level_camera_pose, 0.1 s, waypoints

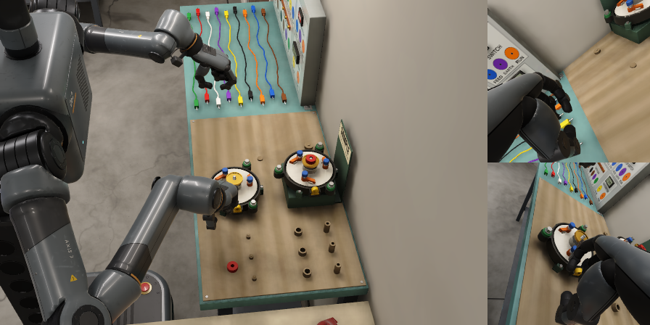R -52 1083 822, 3 100 -2, 35 1 94, 18, tips 17 23 107, 26 70 109, 6 44 75, -13 40 66. L -67 1031 1222, 0 100 0, -99 0 -11, 9, tips 17 -28 108, 25 -64 109, 6 -44 75, -13 -40 66. Base. Camera 1148, 1 74 67, 100 -1 0
R487771455503600498535501594018t500500500i500500500m500500500r500500500 L483758555500600500401500489009t500500500i500500500m500500500r500500500 B500500500

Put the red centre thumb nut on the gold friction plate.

R492773442502600500490501599018 L483758555500600500401500488009
